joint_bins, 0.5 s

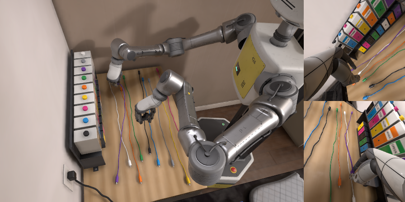R joints 57 17 -29 71 50 -88 -33, 757 -92 100, 2 -27 -96, 33 91 -25, 1, tips 17 38 134, 17 62 135, 7 49 68, -11 46 60. L joints 71 58 -76 132 47 -105 96, 579 215 197, -7 25 -96, -97 -26 0, 11, tips 15 -31 134, 17 -70 136, 7 -47 81, -11 -43 71. Torso joints 645. Base. Camera 568 691 966, -2 -61 -79, -100 -3 4

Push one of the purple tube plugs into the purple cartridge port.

163 118 125 45 175 119 40 0 128 128 128 128 128 128 128 128 128 128 128 128 128 128 128 128 128 128 128 28 128 128 128 128 128 128 128 128 128 128 128 128 128 128 128 128
